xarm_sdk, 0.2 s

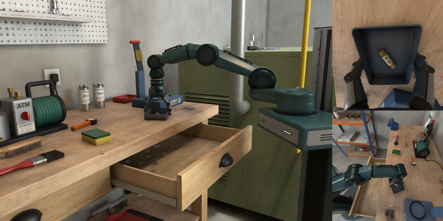R 517 -337 903, 0 0 -100, 94 -34 0, 95, tips 0 -55 123, 10 55 124, -10 55 124. Camera 700 931 1203, -17 -96 -22, -98 18 -2
arm.set_servo_cartesian([517.4, -337.1, 903.2, -179.7, -0.1, 70.0])
arm.set_gripper_position(766)
arm.move_thumb(0.0, -54.8, 123.2)
arm.move_index(9.7, 55.0, 123.9)
arm.move_middle(-9.7, 55.0, 123.8)

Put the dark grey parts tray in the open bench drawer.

arm.set_servo_cartesian([517.3, -332.5, 916.2, -179.8, -0.1, 69.9])
arm.set_gripper_position(646)
arm.move_thumb(0.0, -40.2, 125.2)
arm.move_index(9.7, 43.6, 125.8)
arm.move_middle(-9.7, 43.6, 125.7)
